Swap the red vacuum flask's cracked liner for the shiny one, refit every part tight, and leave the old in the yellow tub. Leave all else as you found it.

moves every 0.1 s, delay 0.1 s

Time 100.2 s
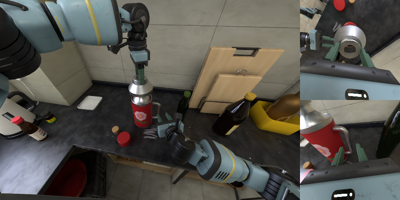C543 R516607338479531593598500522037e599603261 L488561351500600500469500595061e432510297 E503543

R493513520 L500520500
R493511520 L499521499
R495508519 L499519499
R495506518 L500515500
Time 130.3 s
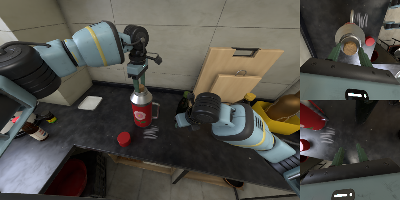C543 R538605319493594534598499522038e606585273 L487573352500600500463500407053e428527303 E503543

L482482491500500500507
L469482486
L460484482500500500505
L459493480
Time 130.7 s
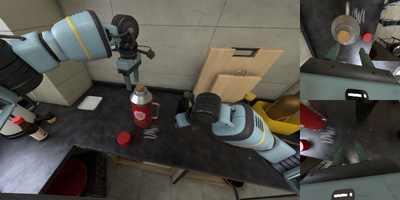C543 R538605319493594534598499522038e606585273 L477566348500600500463500407065e420524301 E503543

L466504479499500500505
L478521479
L489536480500500501504
L495546480e483518496
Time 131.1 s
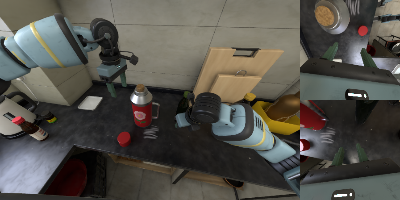C543 R538605319493594534598499522038e606585273 L465571339500600500463500407075e403525296 E503543

L498549480499500500505e485519496
L498550480e488521497
L498550480500500500505e489522497
L498550481e490524497
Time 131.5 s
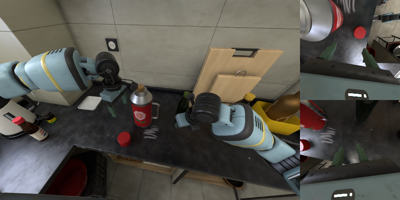C543 R538605319493594534598499522038e606585273 L464592330500600500463500407084e396534294 E503543

L499550481500500499505e492523497
L499550480
L498549480499500500500
L498543483
